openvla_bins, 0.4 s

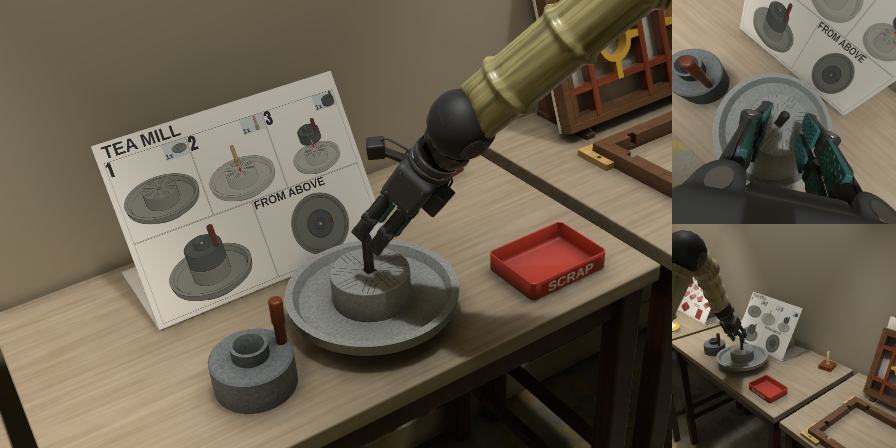R 64 4 1253, -40 55 74, 56 -50 67, 40. Camera 858, -9 -83 -54

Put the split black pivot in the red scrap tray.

126 146 143 128 128 128 92
